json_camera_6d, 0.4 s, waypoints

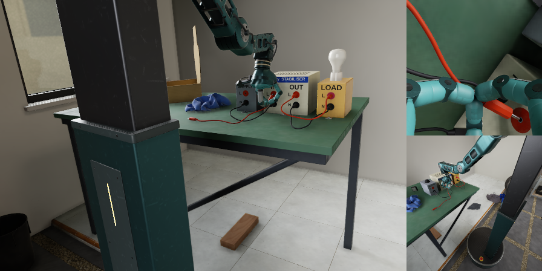R 264 -127 1191, 29 78 56, 51 -62 60, 3, tips 0 -9 134, 9 5 138, -9 5 138. Base. Camera 305, -8 -95 -30
{"arm": {"position": [0.264, -0.127, 1.191], "rotation": [-0.813, -0.110, 0.572, 0.505, -0.620, 0.600], "gripper": 0.003, "thumb": [0.000, -0.009, 0.134], "index": [0.009, 0.005, 0.138], "middle": [-0.009, 0.005, 0.138]}, "base": [0.000, 0.000, 0.000]}

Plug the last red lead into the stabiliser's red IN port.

{"arm": {"position": [0.271, -0.130, 1.194], "rotation": [-0.814, -0.112, 0.570, 0.506, -0.620, 0.600], "gripper": 0.000, "thumb": [0.000, -0.009, 0.134], "index": [0.003, 0.001, 0.133], "middle": [-0.003, 0.001, 0.133]}, "base": [0.000, 0.000, 0.000]}
